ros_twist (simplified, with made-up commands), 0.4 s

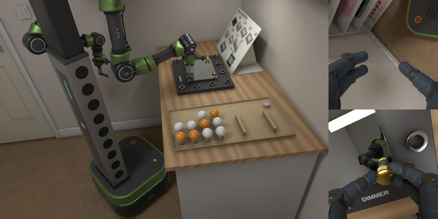R 428 -269 865, -1 1 -100, -81 -59 1, 15, tips 0 -16 144, 12 16 146, -12 17 146. L 164 220 842, 39 0 -92, -92 0 -39, 46, tips 0 32 145, 12 -31 147, -12 -30 147. Base. Camera -439 -1171 1594, 46 65 -61, 75 -65 -12

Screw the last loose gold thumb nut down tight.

right_twist: {linear: {x: 0.002, y: -0.002, z: -0.001}, angular: {x: -0.01, y: 0.00, z: -0.95}}
right_gripper: {position: 0.001}
right_thumb: {thumb_x: 0.000, thumb_y: 0.000, thumb_z: 0.000}
right_index: {index_x: 0.000, index_y: 0.000, index_z: 0.000}
right_middle: {middle_x: 0.000, middle_y: 0.000, middle_z: 0.000}
left_twist: {linear: {x: 0.000, y: 0.000, z: 0.000}, angular: {x: 0.00, y: 0.00, z: 0.00}}
left_gripper: {position: 0.046}
left_thumb: {thumb_x: 0.000, thumb_y: 0.000, thumb_z: 0.000}
left_index: {index_x: 0.000, index_y: 0.000, index_z: 0.000}
left_middle: {middle_x: 0.000, middle_y: 0.000, middle_z: 0.000}
cmd_vel: {linear: {x: 0.000, y: 0.000}, angular: {z: 0.000}}
